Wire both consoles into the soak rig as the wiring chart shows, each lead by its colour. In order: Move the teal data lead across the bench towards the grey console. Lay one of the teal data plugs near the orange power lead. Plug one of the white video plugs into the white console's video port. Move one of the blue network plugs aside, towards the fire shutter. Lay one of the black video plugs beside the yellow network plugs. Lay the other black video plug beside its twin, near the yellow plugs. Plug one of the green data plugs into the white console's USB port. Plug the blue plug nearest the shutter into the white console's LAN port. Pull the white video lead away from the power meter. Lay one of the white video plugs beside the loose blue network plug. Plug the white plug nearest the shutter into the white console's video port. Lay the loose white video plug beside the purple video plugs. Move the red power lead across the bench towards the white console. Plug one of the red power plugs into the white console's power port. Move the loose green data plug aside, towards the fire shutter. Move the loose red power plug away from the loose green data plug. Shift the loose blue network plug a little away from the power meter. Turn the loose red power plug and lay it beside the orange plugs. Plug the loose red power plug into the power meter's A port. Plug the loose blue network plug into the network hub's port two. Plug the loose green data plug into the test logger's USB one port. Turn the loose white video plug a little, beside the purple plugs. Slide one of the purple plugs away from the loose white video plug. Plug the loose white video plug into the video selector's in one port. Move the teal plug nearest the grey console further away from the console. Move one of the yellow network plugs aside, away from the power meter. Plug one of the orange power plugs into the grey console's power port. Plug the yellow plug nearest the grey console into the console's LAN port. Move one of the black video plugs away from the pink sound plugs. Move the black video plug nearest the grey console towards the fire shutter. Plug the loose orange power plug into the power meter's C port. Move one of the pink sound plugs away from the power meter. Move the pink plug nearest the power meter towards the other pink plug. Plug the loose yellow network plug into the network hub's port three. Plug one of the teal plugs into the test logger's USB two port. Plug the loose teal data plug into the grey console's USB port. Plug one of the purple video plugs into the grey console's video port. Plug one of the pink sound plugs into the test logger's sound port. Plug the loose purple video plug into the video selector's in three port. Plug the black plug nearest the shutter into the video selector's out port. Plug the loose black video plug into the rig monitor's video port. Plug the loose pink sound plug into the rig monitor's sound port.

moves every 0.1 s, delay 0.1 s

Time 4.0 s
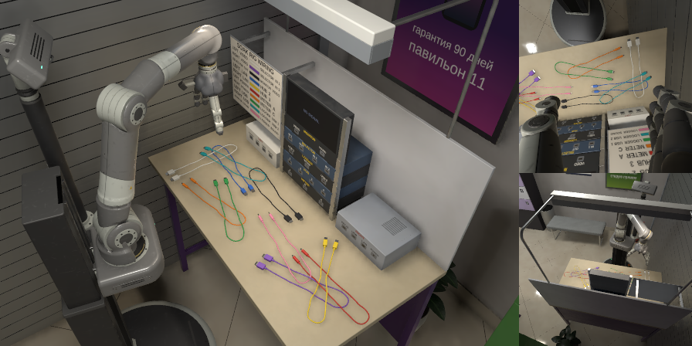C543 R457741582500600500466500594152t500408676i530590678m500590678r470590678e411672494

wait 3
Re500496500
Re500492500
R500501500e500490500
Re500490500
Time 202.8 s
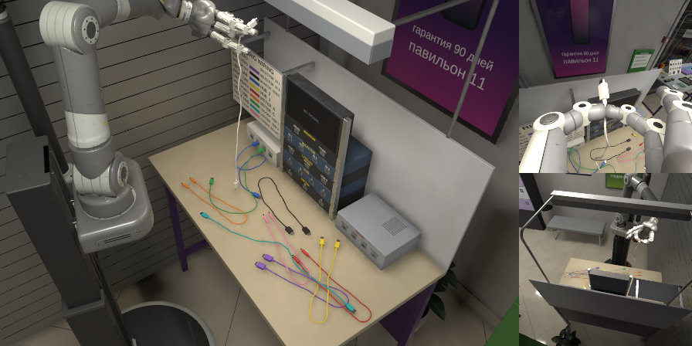C543 R487666588592537510514492401000t500489658i530594676m500508660r470595676e395616489

hold
hold
hold
hold
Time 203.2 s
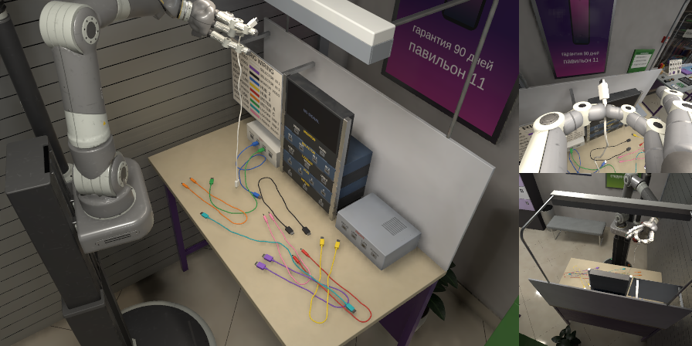C543 R487666588592537510514492401000t500489658i530594676m500508660r470595676e395616489

hold
hold
hold
hold
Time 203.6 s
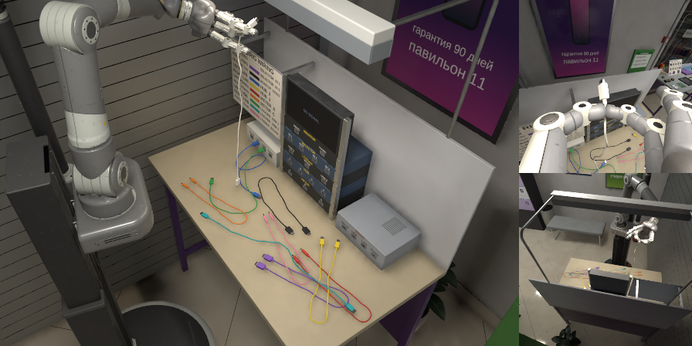C543 R487666588592537510514492401000t500489658i530594676m500508660r470595676e395616489

hold
hold
hold
hold
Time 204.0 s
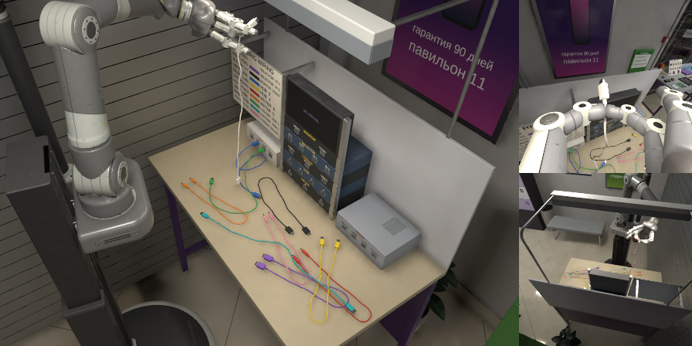C543 R487666588592537510514492401000t500489658i530594676m500508660r470595676e395616489

hold
hold
hold
hold
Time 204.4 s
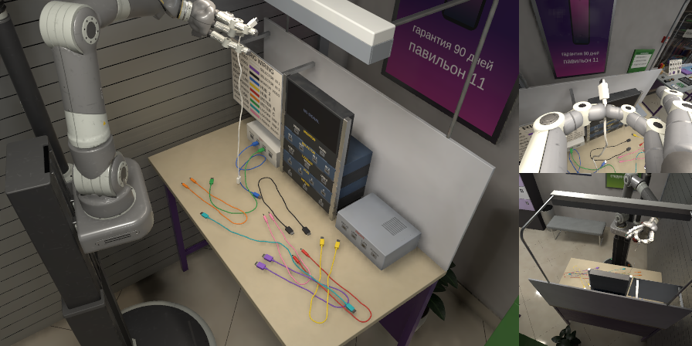C543 R487666588592537510514492401000t500489658i530594676m500508660r470595676e395616489

hold
hold
hold
hold
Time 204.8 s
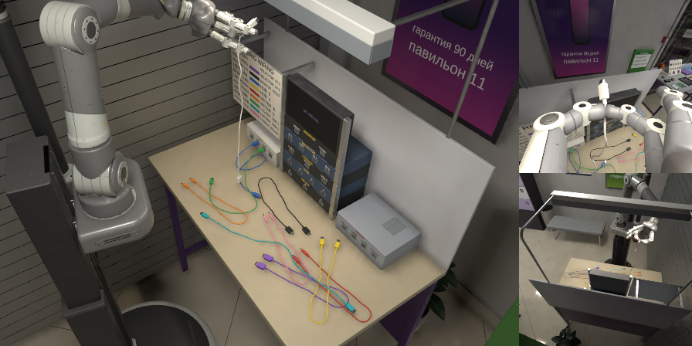C543 R487666588592537510514492401000t500489658i530594676m500508660r470595676e395616489

hold
hold
hold
hold
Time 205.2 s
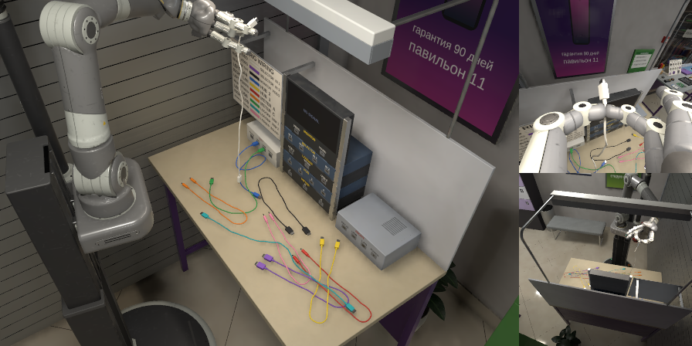C543 R487666588592537510514492401000t500489658i530594676m500508660r470595676e395616489

hold
hold
hold
hold
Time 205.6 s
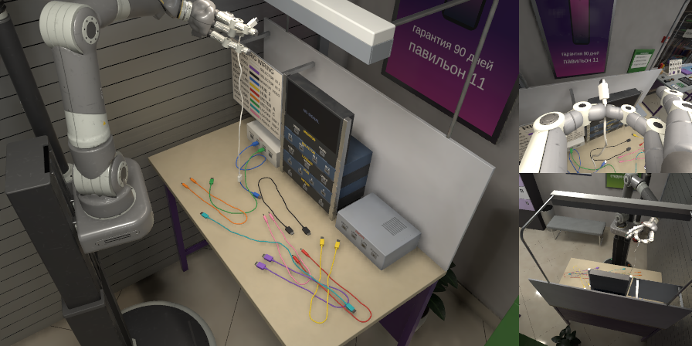C543 R487666588592537510514492401000t500489658i530594676m500508660r470595676e395616489

hold
hold
hold
hold
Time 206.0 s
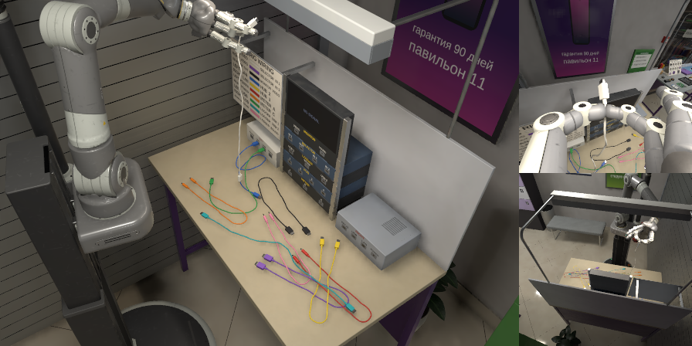C543 R487666588592537510514492401000t500489658i530594676m500508660r470595676e395616489

hold
hold
hold
hold
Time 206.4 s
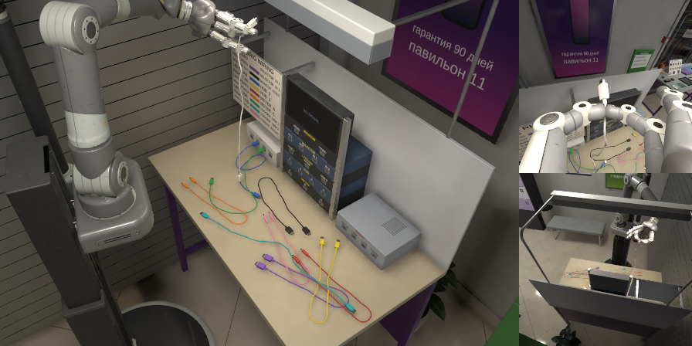C543 R487666588592537510514492401000t500489658i530594676m500508660r470595676e395616489

hold
hold
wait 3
R496505493
R491512488
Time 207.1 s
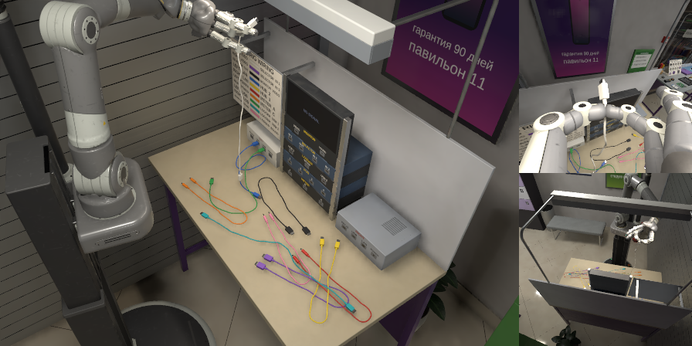C543 R487666588592537510514492401000t500489658i530594676m500508660r470595676e395616489

R486521490
R483528497499500500500
R482531510499499500500
R483529521500498500500
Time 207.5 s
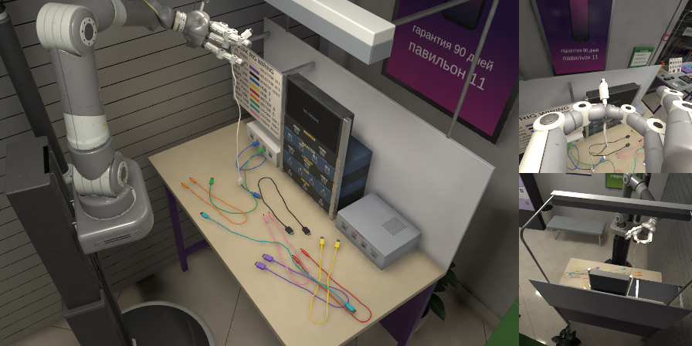C543 R481674584592537511515491401000t500489658i530594676m500508660r470595676e395615487

R483526525500497500500
R482524526499496501500e495505525
R481523526500496501500
R481523527500496501500
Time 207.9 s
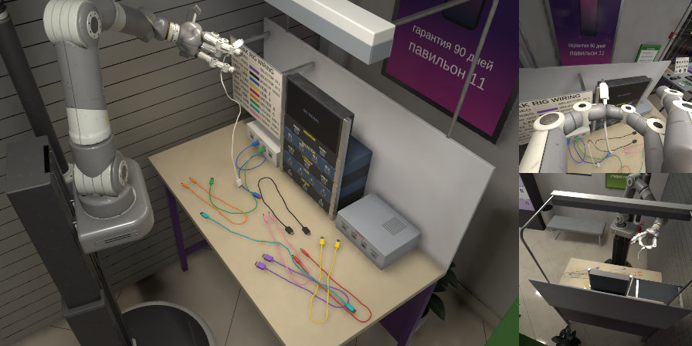C543 R474686595592537514519491402000t500489658i530594676m500508660r470595676e394617498

R482525526499495501500
R483525525500494501500
R482525524500494501500
R481527523499493501500
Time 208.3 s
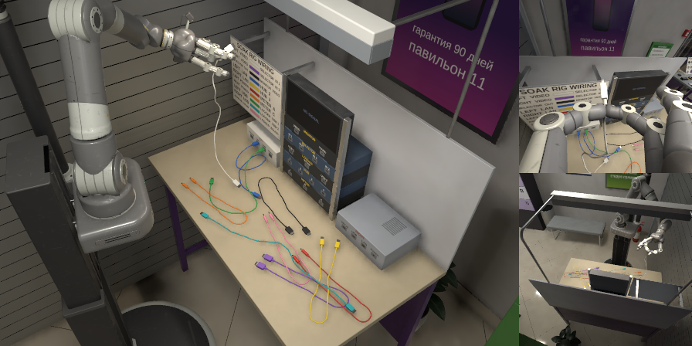C543 R466697607590538520526491404000t500489658i530594676m500508660r470595676e392620509

R481528522499493501500
R482528520500493502500
R482529519500492502500
R482530518499492501500
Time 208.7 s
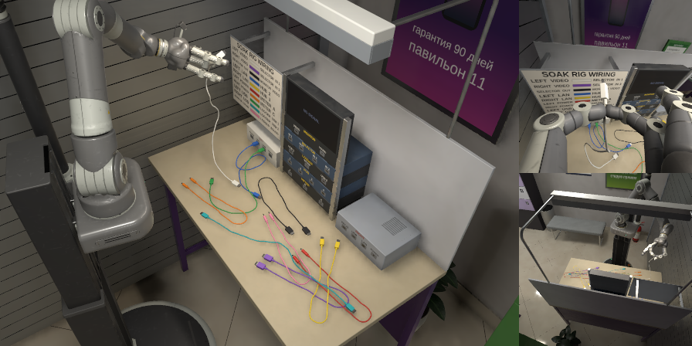C543 R457710617587540528535490407000t500489658i530594676m500508660r470595676e390624518

R481530518499493501500
R481529519500493502500
R482528517499492501500
R484526514499493501500
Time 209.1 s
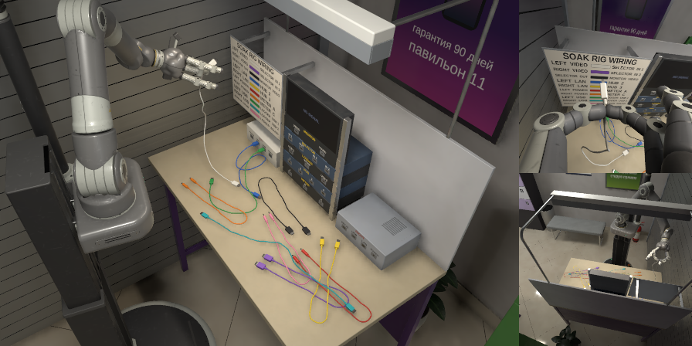C543 R449723626583542537545490411000t500489658i530594676m500508660r470595676e388629526

R487522511500494501500
R490517508500495501500
R494509504
hold
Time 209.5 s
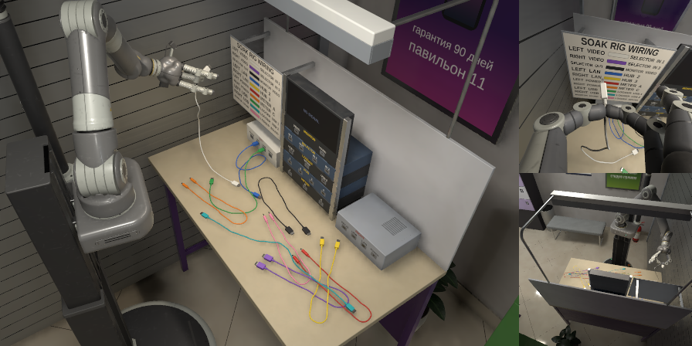C543 R443733632579543544553490416000t500489658i530594676m500508660r470595676e387633532

hold
hold
hold
hold
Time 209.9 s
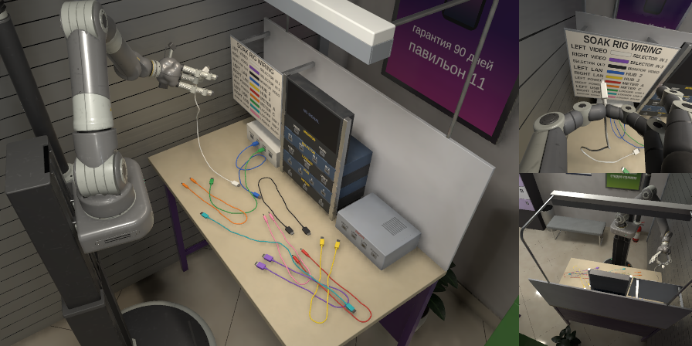C543 R442734632579543544553490416000t500489658i530594676m500508660r470595676e387633532

hold
hold
hold
hold
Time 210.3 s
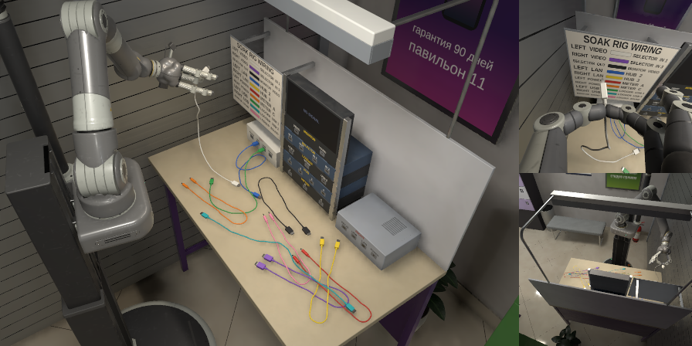C543 R442734632579543544553490416000t500489658i530594676m500508660r470595676e387633532

hold
hold
R495507501500498500500
R490514502499496501500
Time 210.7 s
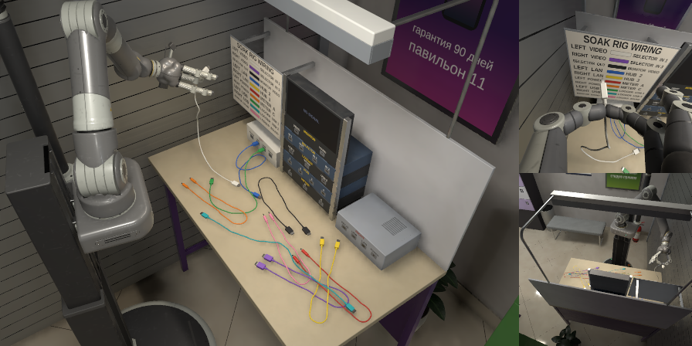C543 R442734632579543544553490416000t500489658i530594676m500508660r470595676e387633532

R486522503499496501500
R484527505499496501500
R484531506498495502500
R485532506497496503500
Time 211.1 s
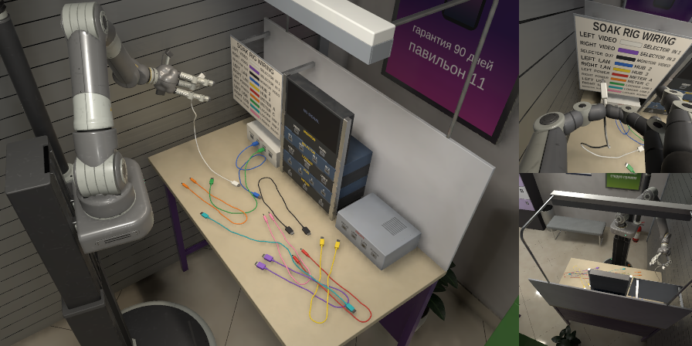C543 R437743633575545548558489419000t500489658i530594676m500508660r470595676e385636537

R488533505497496503500
R490535505497496502500
R493536506497497503500e495519518
R495536507497498503500e497519518
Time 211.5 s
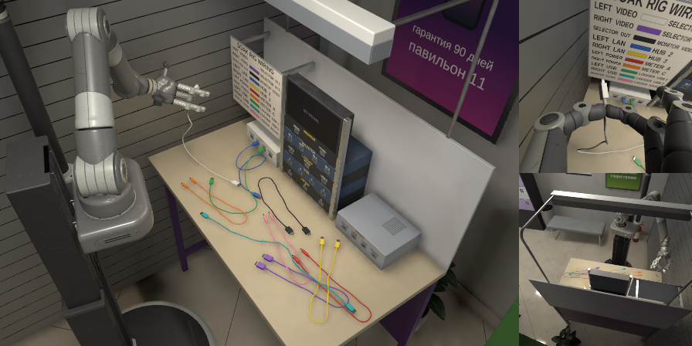C543 R431758636571550550563488424000t500489658i530594676m500508660r470595676e384643544

R498535507496498503500
R502535507496499503500
R504533507497499503500
R505529507497499503500
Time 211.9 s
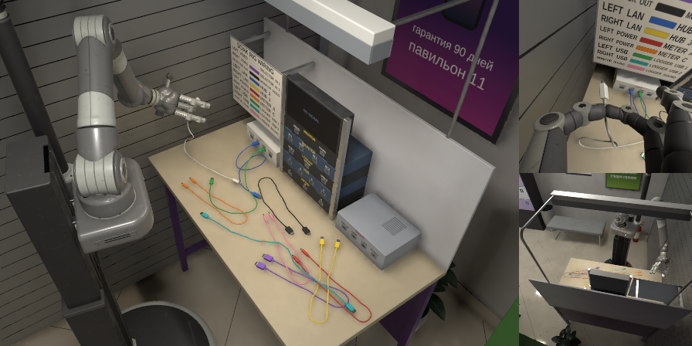C543 R430774640568555549565486425000t500489658i530594676m500508660r470595676e384653553

R505523506497499503500
R505517504498499502500
R503509502
R501502501500500501500
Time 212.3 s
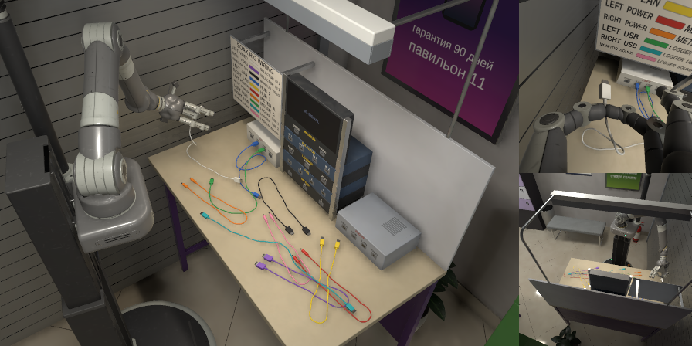C543 R432785642565560547566485427000t500489658i530594676m500508660r470595676e386660558

R500499500
hold
hold
hold
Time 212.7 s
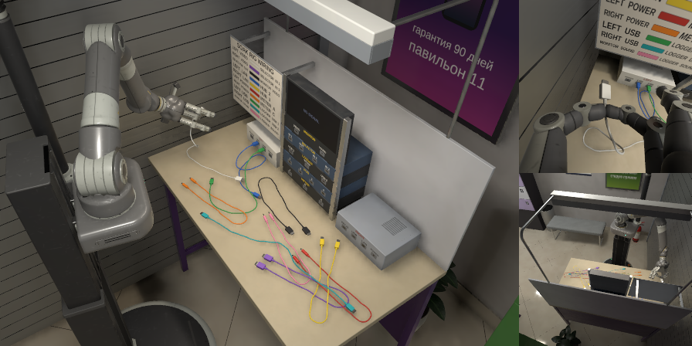C543 R432786643565560547567486427000t500489658i530594676m500508660r470595676e387660558

R496489497500500499500
R492478495501500498500
R488468493503500498500
R487462491504500497500
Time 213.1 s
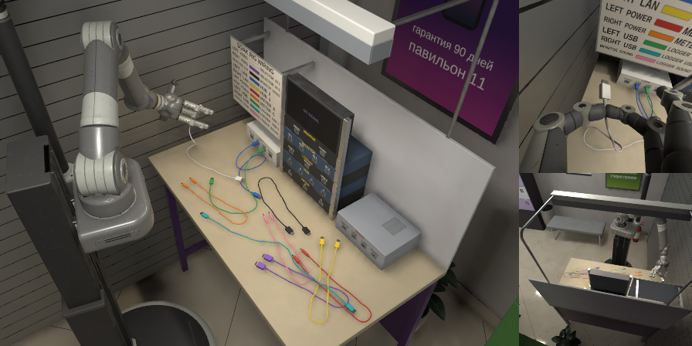C543 R430781642565559548567485427000t500489658i530594676m500508660r470595676e386657556

R487458492504500497500
R487457492504500497500
R487456492504499497500
R487456492504499497500
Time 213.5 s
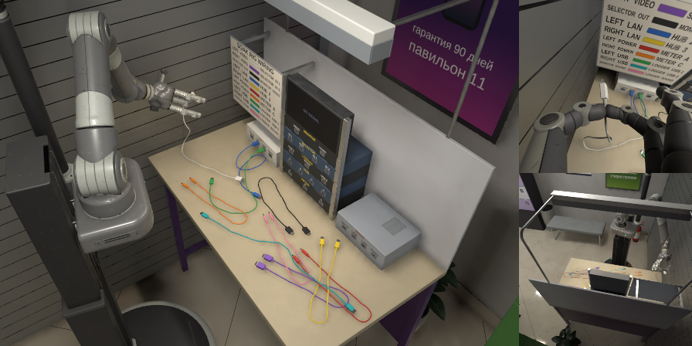C543 R425763638567553552567488426000t500489658i530594676m500508660r470595676e382645546

R487456492504499497500
R487456493503499496500
R488456493503499497500
R488456494504499497500
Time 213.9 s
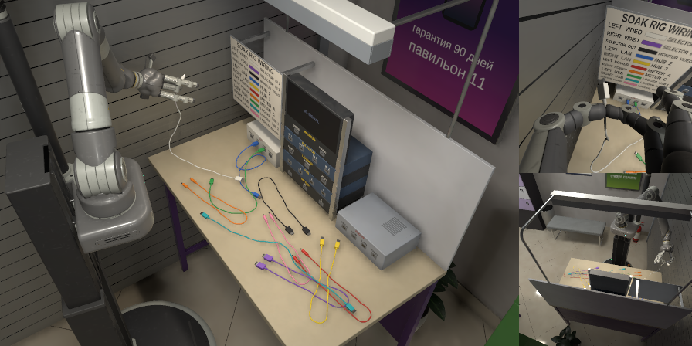C543 R419743635568547556568488427000t500489658i530594676m500508660r470595676e381635534

R490458494504499497500
R490462495503499498500
R492468496502499499500
R495476497501499499500
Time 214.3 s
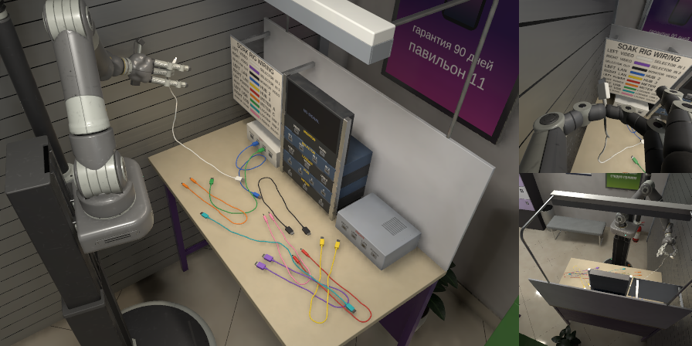C543 R414725632568541560569490428000t500489658i530594676m500508660r470595676e381627522

R498487499
hold
hold
hold
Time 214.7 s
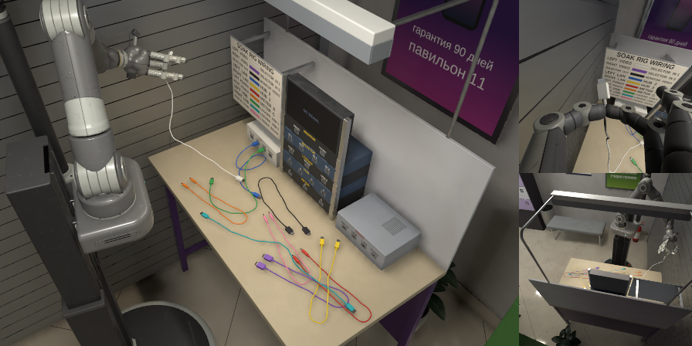C543 R412718632568541561570490429000t500489658i530594676m500508660r470595676e382624517

R500500499
hold
hold
hold
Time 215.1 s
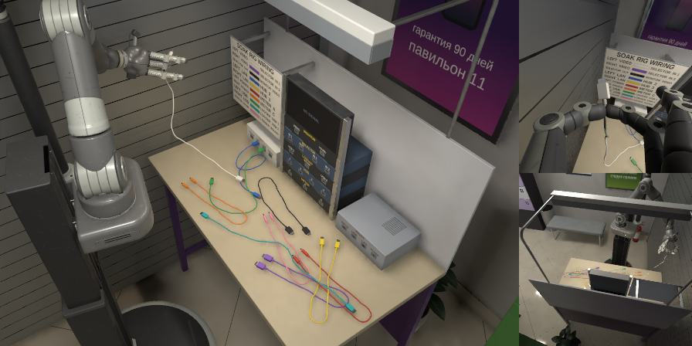C543 R412718632568540561570490429000t500489658i530594676m500508660r470595676e382624518

hold
hold
hold
hold
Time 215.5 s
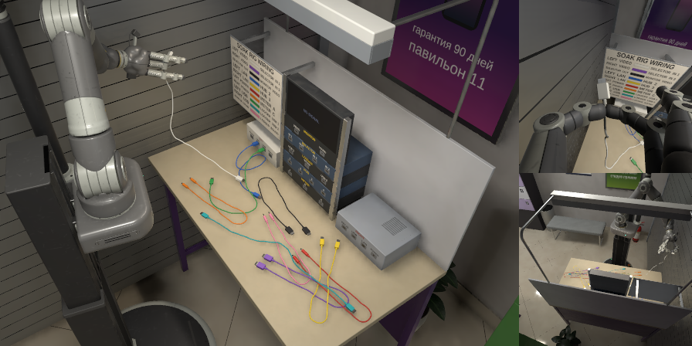C543 R412718632568540561570490429000t500489658i530594676m500508660r470595676e382624518

hold
hold
hold
hold
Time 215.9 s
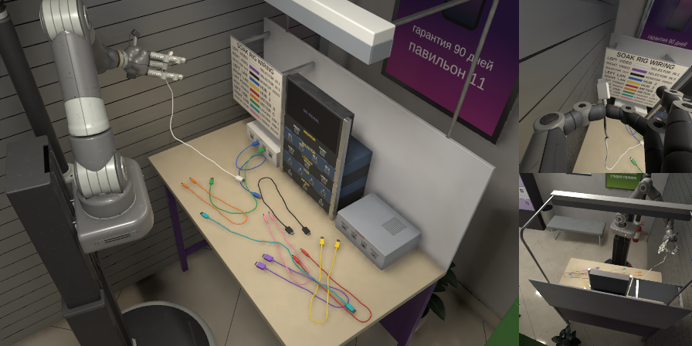C543 R412718632568540561570490429000t500489658i530594676m500508660r470595676e382624518

hold
hold
hold
hold
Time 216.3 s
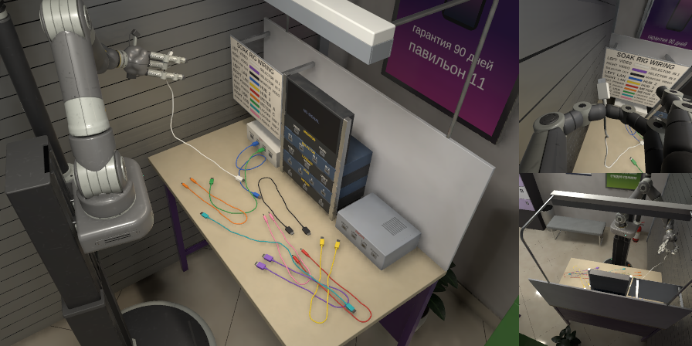C543 R412718632568540561570490429000t500489658i530594676m500508660r470595676e382624518

hold
hold
R495497497501500500500
R489494494
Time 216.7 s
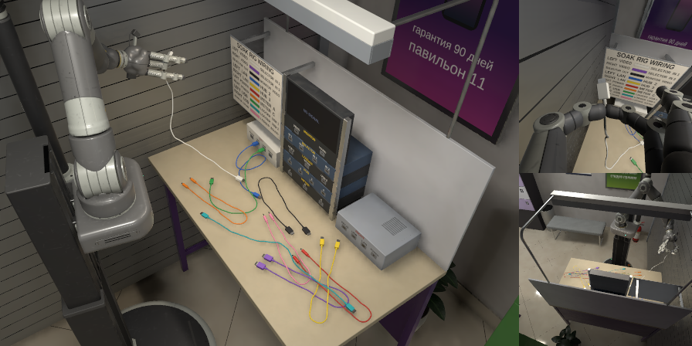C543 R412718632568540561570490429000t500489658i530594676m500508660r470595676e382624518

R483491492501499499500
R480489491
R479490491500499500500
R480491492499498500500
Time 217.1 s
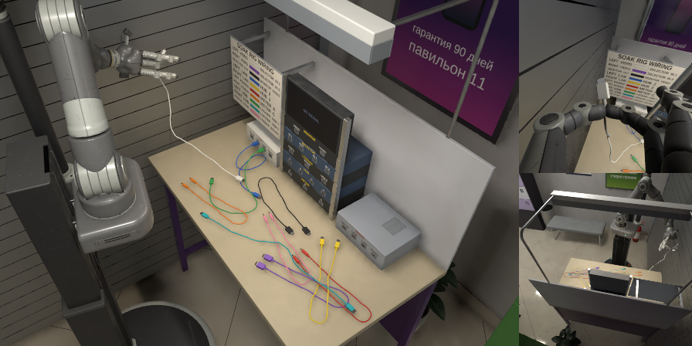C543 R406715628568539562570491429000t500489658i530594676m500508660r470595676e381623514

R483493494500498500500
R488495495
R493497497
hold
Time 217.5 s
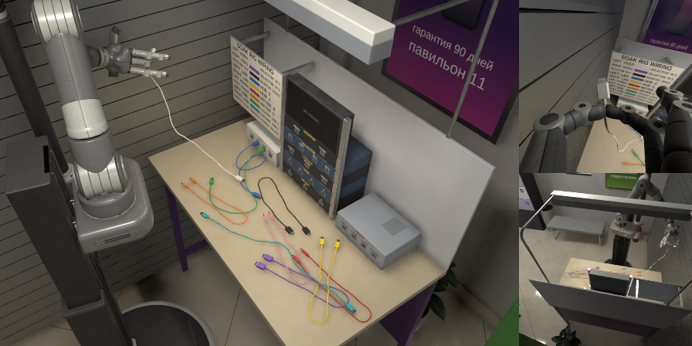C543 R398712626566539564572491431000t500489658i530594676m500508660r470595676e380622510

hold
hold
hold
hold
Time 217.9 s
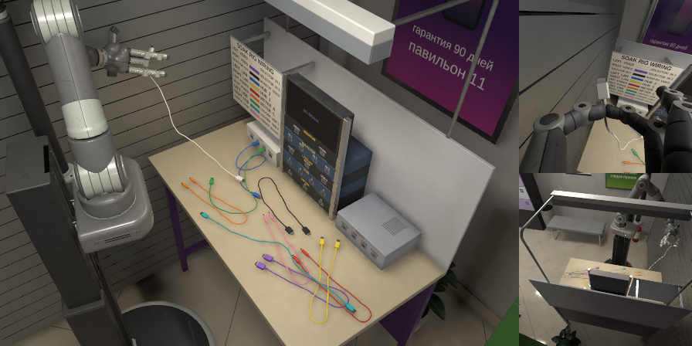C543 R397711625566539564572491431000t500489658i530594676m500508660r470595676e380622510

hold
R500496500499500501500
R498491499
R497486498
